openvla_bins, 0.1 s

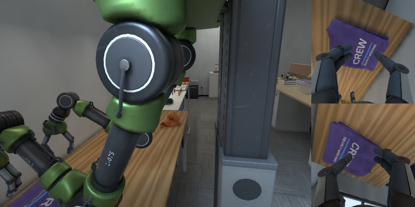R -424 212 770, 4 96 27, 93 -14 34, 51, tips 0 -35 146, 12 33 147, -12 33 147. L -493 276 552, 4 96 28, -100 3 4, 51, tips 0 35 145, 12 -33 147, -12 -33 147. Base. Camera 1411, -6 -96 -27

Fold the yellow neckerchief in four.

128 128 128 128 128 128 103 128 128 128 128 128 128 128 128 128 128 128 128 128 129 127 102 128 128 128 128 128 128 128 128 128 128 128 128
